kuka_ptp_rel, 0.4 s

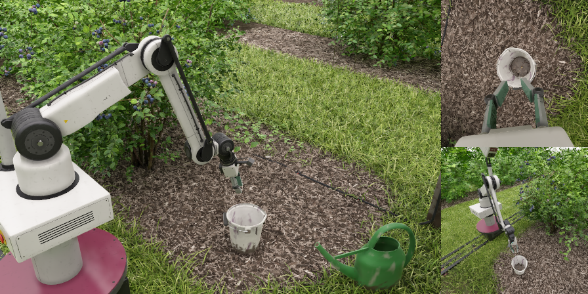R joints 13 65 160 0 70 -142, 745 -165 354, 33 -8 -94, -74 -64 -21, 30. Torso joints 15. Camera -302 -1198 1335, 59 65 -47, 74 -67 0

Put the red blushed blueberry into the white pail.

END
